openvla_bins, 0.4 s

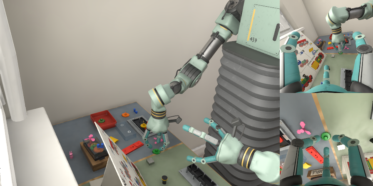R 73 222 1033, -1 88 47, -31 44 -84, 38, tips 0 -27 146, 24 14 147, -23 14 147. L 182 141 786, -75 -26 61, 64 -54 55, 142, tips 0 82 147, 71 -41 147, -71 -41 147. Base. Camera 723, 1 -88 -47

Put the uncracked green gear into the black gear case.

128 135 132 128 134 131 79 128 124 128 131 129 128 124 129 128 128 128 128 128 128 128 255 128 128 128 128 128 128 128 128 128 128 128 128
